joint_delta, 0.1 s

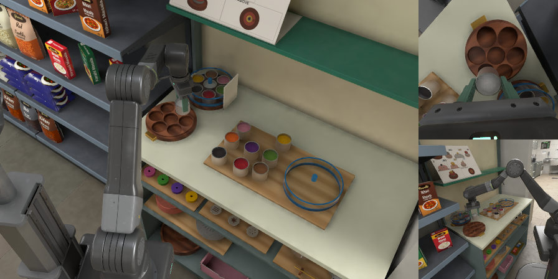R joints -91 52 56 -1 72 62, 117 641 120, 1 1 -100, -49 87 0, 55. Torso joints 471. Base. Camera 361 -458 1200, -8 65 -75, 99 12 0

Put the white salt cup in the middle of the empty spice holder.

R472504497504500522495 B500500500
